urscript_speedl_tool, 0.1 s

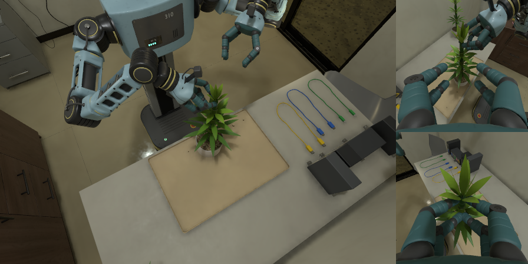R 41 538 345, 77 64 -7, -6 -4 -100, 7, tips 19 -11 129, 19 12 130, -19 5 130, -19 -4 130. L 122 482 471, -36 58 -73, -90 0 45, 50, tips 19 33 131, 19 -33 131, -19 -33 131, -19 32 131. Base. Camera 908, 1 91 42, 100 -1 0

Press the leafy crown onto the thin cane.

speedl(in_tool([-0.008, -0.003, 0.015, 0.00, 0.00, 0.00]), a=5) # right
rq_move(255) # right
set_thumb([0.000, 0.000, 0.000]) # right
set_index([0.000, 0.000, 0.000]) # right
set_middle([0.000, 0.000, 0.000]) # right
set_ring([0.000, 0.000, 0.000]) # right
speedl(in_tool([0.000, 0.000, 0.000, 0.00, 0.00, 0.00]), a=5) # left
rq_move(140) # left
set_thumb([0.000, 0.000, 0.000]) # left
set_index([0.000, 0.000, 0.000]) # left
set_middle([0.000, 0.000, 0.000]) # left
set_ring([0.000, 0.000, 0.000]) # left
set_base([0.000, 0.000, 0.00])
